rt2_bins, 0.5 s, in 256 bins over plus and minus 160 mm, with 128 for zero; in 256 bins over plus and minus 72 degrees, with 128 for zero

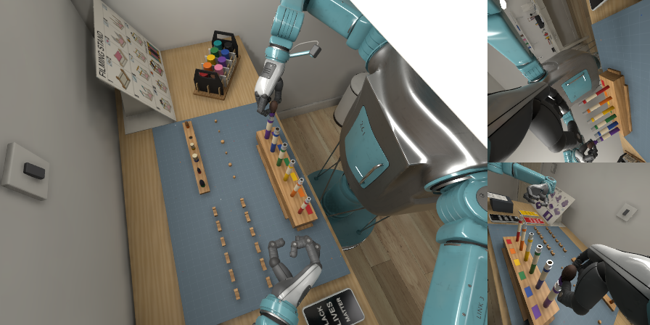R 434 -111 186, -14 23 -96, 75 66 5, 3, tips 18 33 106, 19 59 107, 6 45 63. L 453 242 204, 7 -95 -31, 100 7 0, 12, tips 17 -28 107, 18 -66 107, 6 -43 74. Base. Camera 560 313 717, -5 -45 -89, -99 11 0

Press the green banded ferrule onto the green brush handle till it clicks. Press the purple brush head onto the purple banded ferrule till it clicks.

0 128 128 123 125 125 128 255 128 128 128 128 128 128 128 128 128 128 128 128 128 128 128 225 128 128 128 128 128 128 128 128 128 128 128 128
